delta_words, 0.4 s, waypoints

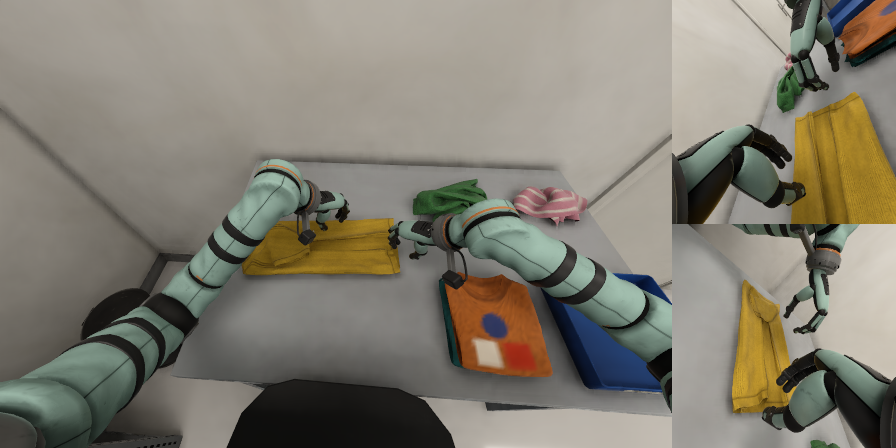R 142 467 287, 1 99 10, -76 -6 65, 29, tips 13 18 104, 18 60 105, 4 60 105. L -13 453 352, 0 100 9, -80 5 -60, 29, tips 12 -18 105, 18 -60 105, 4 -60 105. Base. Camera 548, -1 79 61, 100 1 0

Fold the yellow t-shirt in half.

R left 4 down 11 near 4 tipaway 3 ccw 25 tipright 3 open 1t500500501i500501500 L right 102 down 14 away 50 tipaway 3 cw 25 tipleft 3 open 1t500500500i500499500m500500500 B500500500
